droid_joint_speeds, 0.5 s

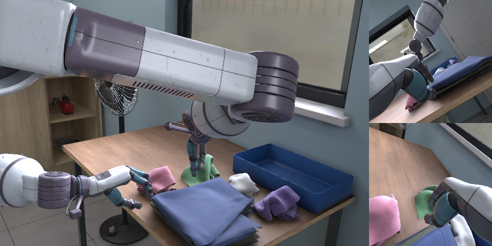R joints 91 29 -109 97 46 -38 48, 667 53 76, -2 -1 -100, 73 68 -2, 33, tips 21 31 153, 30 85 154, 6 85 154. L joints 3 28 -60 124 -72 -60 79, 401 -31 80, 69 -7 -72, -72 6 -70, 22, tips 21 -37 153, 30 -79 155, 6 -79 154. Torso joints 538. Base. Camera -48 -844 619, 56 77 -31, 81 -59 2

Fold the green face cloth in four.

[-0.09, -0.07, 0.00, -0.12, -0.06, 0.05, 0.01, 0.72, 0.000, 0.000, 0.000, 0.000, 0.000, 0.000, 0.000, 0.000, 0.000, 0.00, 0.00, 0.00, 0.00, 0.00, 0.00, 0.00, 0.81, 0.000, 0.000, 0.000, 0.000, 0.000, 0.000, 0.000, 0.000, 0.000, 0.000, 0.000, 0.000, 0.000]
